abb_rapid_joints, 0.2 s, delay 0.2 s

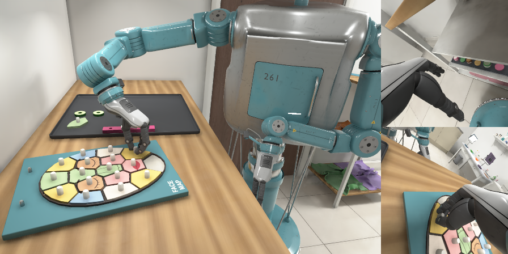R joints 59 72 -57 93 113 -69 -73, 452 -359 840, 0 -1 -100, 13 99 0, 8, tips 15 33 124, 24 54 127, 6 57 125. L joints 16 10 -75 109 -20 -93 73, 267 -21 654, -14 0 -99, -99 0 14, 96, tips 15 12 123, 21 -106 124, 4 -106 125. Torso joints 241. Base. Camera 975 -53 1181, -87 -26 -42, -31 95 6
T_ROB_R: MoveAbsJ [59.0,72.5,-57.4,93.0,113.2,-69.3,-73.3], vmax, fine, tool0;
T_ROB_R: g_MoveTo 8.0;
T_ROB_R: Set_thumb [14.8,32.7,124.5];
T_ROB_R: Set_index [23.7,54.1,126.8];
T_ROB_R: Set_middle [6.3,57.2,125.3];
T_ROB_L: MoveAbsJ [15.9,9.8,-74.8,108.8,-20.1,-92.8,73.0], vmax, fine, tool0;
T_ROB_L: g_MoveTo 96.0;
T_ROB_L: Set_thumb [15.2,11.9,123.1];
T_ROB_L: Set_index [21.2,-105.6,124.3];
T_ROB_L: Set_middle [4.1,-106.2,125.3];
Set_torso [241.1];
Set_base [0.0,0.0,0.0];

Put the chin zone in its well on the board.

T_ROB_R: MoveAbsJ [60.5,75.3,-55.4,94.8,114.3,-70.1,-68.2], vmax, fine, tool0;
T_ROB_R: g_MoveTo 18.8;
T_ROB_R: Set_thumb [14.8,29.3,124.5];
T_ROB_R: Set_index [23.9,64.1,125.6];
T_ROB_R: Set_middle [6.3,63.2,125.3];
